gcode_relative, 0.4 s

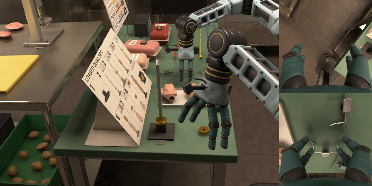R 471 -318 33, 1 0 -100, 2 -100 0, 81, tips 19 -49 131, 19 49 131, -19 40 132, -19 -40 132. L 408 299 212, 24 25 -94, 57 -82 -7, 112, tips 19 66 131, 19 -66 131, -19 -66 131, -19 66 131. Base. Camera 419 941 729, 18 -83 -53, -98 -16 -9

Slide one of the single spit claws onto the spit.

T1 G91 G1 X6.0 Y62.2 Z81.6 A0.4 B-17.7 C-0.5 S81.7
